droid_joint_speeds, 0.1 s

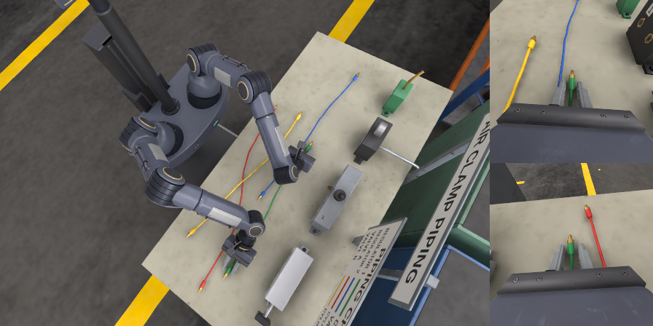R joints 6 59 6 68 98 -80 125, 605 -399 15, 1 -79 -61, -100 -1 0, 26. L joints -19 74 3 54 115 -96 134, 595 153 15, -2 78 -62, 100 2 0, 22. Torso joints 474. Base. Camera 712 -270 1062, -27 21 -94, 81 58 -10

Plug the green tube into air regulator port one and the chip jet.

[0.00, 0.00, 0.00, 0.00, 0.00, 0.00, 0.00, 0.77, 0.01, -0.02, 0.00, 0.04, 0.00, 0.01, 0.02, 0.80, -0.001, 0.000, 0.000, 0.00]
